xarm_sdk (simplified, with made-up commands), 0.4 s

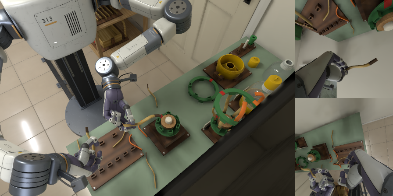R 584 -125 211, -45 82 -37, 38 -20 -90, 14, tips 17 27 106, 18 67 108, 7 43 74, -10 40 66, -21 39 59. L 592 -11 235, 94 -2 33, -27 53 80, 0, tips 15 -41 123, 23 -54 125, 6 -53 125, -10 -43 56, -22 -42 51. Base. Camera 836 -132 812, -43 32 -85, 60 80 0
right.set_servo_cartesian([584.2, -125.4, 211.1, -112.0, -12.6, 33.6])
right.set_gripper_position(123)
right.move_thumb(17.4, 26.5, 106.3)
right.move_index(17.6, 67.5, 107.6)
right.move_middle(6.6, 43.3, 74.1)
right.move_ring(-9.6, 39.8, 65.6)
right.move_little(-21.0, 38.5, 59.0)
left.set_servo_cartesian([591.8, -11.3, 235.2, 67.5, 29.5, 77.2])
left.set_gripper_position(0)
left.move_thumb(15.0, -41.5, 123.3)
left.move_index(23.2, -53.6, 125.1)
left.move_middle(6.2, -53.3, 124.8)
left.move_ring(-10.5, -43.0, 55.7)
left.move_little(-22.0, -41.7, 50.5)
base.move(0.0, 0.0, 0.0)

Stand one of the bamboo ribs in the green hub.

right.set_servo_cartesian([583.9, -126.2, 211.0, -111.5, -12.4, 33.5])
right.set_gripper_position(126)
right.move_thumb(16.8, 26.2, 106.4)
right.move_middle(6.7, 43.3, 74.2)
right.move_little(-20.5, 38.7, 58.3)
left.set_servo_cartesian([607.9, 13.1, 235.2, 62.1, 45.8, 81.7])
left.set_gripper_position(1)
left.move_thumb(23.3, -90.5, 85.3)
left.move_index(16.3, -24.6, 107.9)
left.move_middle(3.6, -25.4, 104.8)
left.move_ring(-10.7, -43.2, 55.4)
left.move_little(-21.5, -41.3, 50.7)
base.move(-0.1, 0.0, 0.0)
